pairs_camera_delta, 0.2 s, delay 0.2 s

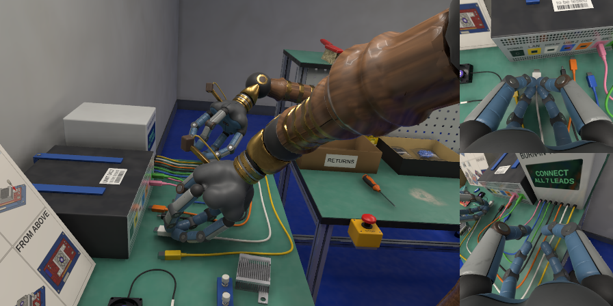R -79 -9 1005, -60 71 -37, 4 48 87, 36, tips 0 -28 179, 28 0 179, 0 27 179, -27 0 179. L -105 144 704, -72 61 33, -42 -76 49, 6, tips 0 13 178, 13 0 178, 1 -13 178, -14 2 178. Camera 454, 8 -92 -39

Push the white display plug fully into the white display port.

R: position x=+0 y=+0 z=+0 thumb thumb_x=+0 thumb_y=+0 thumb_z=+0 index index_x=+0 index_y=+0 index_z=+0 middle middle_x=+0 middle_y=+0 middle_z=+0 ring ring_x=+0 ring_y=+0 ring_z=+0 | L: position x=-3 y=-14 z=+5 rotation rx=+0.0 ry=-3.4 rz=-0.4 grip=-6 thumb thumb_x=+0 thumb_y=-1 thumb_z=-1 index index_x=-3 index_y=+0 index_z=-1 middle middle_x=-1 middle_y=+4 middle_z=-2 ring ring_x=+4 ring_y=-1 ring_z=-2
